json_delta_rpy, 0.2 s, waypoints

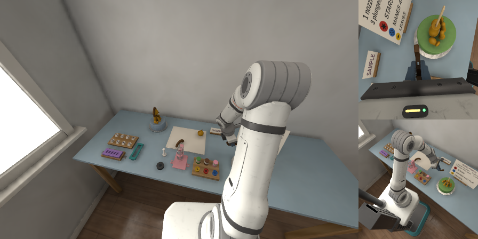R 482 -166 171, 4 -44 -90, -100 -8 0, 12. Base. Camera 8 152 778, 75 2 -66, 3 -100 0

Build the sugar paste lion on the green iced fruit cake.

{"arm": {"position": {"x": -15.6, "y": -42.5, "z": 21.9}, "rotation": {"roll": -0.5, "pitch": 0.4, "yaw": -7.8}}, "base": {"forward": 0.1, "left": 0.0, "turn_left": 0.0}}
